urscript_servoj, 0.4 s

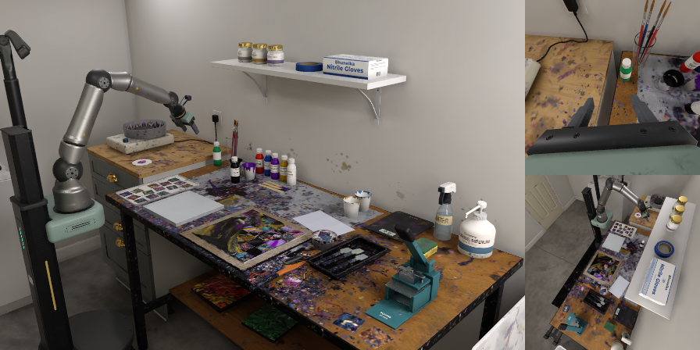R joints 6 22 8 95 16 28 156, 681 49 219, 58 19 -79, 25 -97 -5, 68. Torso joints 495. Base. Camera -634 -1916 836, 63 69 -35, 73 -68 -2
servoj([0.1017, 0.3770, 0.1480, 1.6664, 0.2711, 0.4886, 2.7228])
rq_move(97)
set_torso([0.495])
set_base([0.000, 0.000, 0.0000])

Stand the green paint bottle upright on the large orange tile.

servoj([0.0706, 0.5426, 0.0692, 1.5063, 0.2300, 0.4552, 2.7584])
rq_move(104)
